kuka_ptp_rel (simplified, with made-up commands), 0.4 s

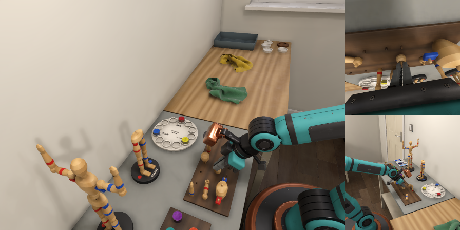R joints -13 -29 144 0 32 0, 443 89 44, 53 13 -84, -23 97 0, 5. Camera 324 562 679, 41 -66 -63, -88 -48 -7

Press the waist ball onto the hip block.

PTP_REL {A1 -0.71, A2 0.57, A3 -4.87, A4 -0.46, A5 4.33, A6 0.77}
GRIP(0.0)
